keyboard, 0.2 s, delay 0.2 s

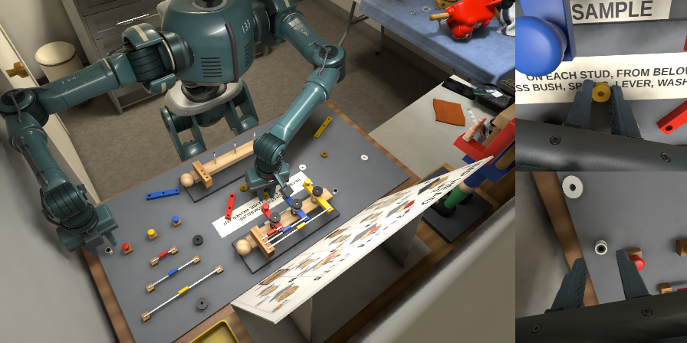R -365 778 339, 0 100 -1, 82 0 58, 36. L 41 815 516, 0 100 0, -94 0 -33, 21. Base. Camera 1699, 2 80 59, 100 -2 0

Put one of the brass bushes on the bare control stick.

L> a5 r25 w4 e9 x21
